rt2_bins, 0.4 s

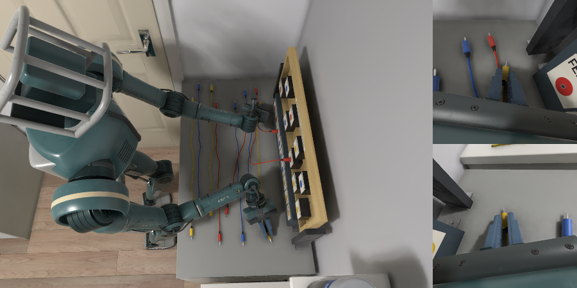R 531 -305 15, 19 -77 -60, -97 -24 -1, 11. L 626 239 18, 41 69 -59, 86 -52 -1, 11. Base. Camera 342 -460 1173, 5 43 -90, 98 -17 -3

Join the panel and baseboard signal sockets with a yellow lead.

0 127 129 130 129 128 130 255 127 126 130 127 127 127 255 128 128 128
